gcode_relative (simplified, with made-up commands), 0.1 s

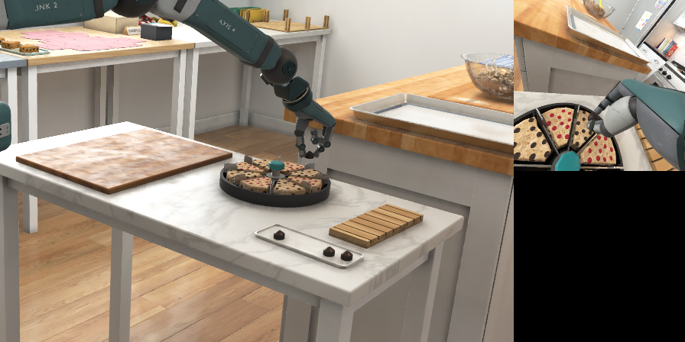R 693 -466 87, 17 13 -98, 59 -81 0, 7, tips 16 31 125, 15 62 125, 7 44 68. Base. Camera -882 -834 534, 91 28 -30, 32 -94 8

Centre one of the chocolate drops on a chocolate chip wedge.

G91 G1 X0.0 Y0.0 Z0.0 A0.0 B0.0 C0.0 S0.0
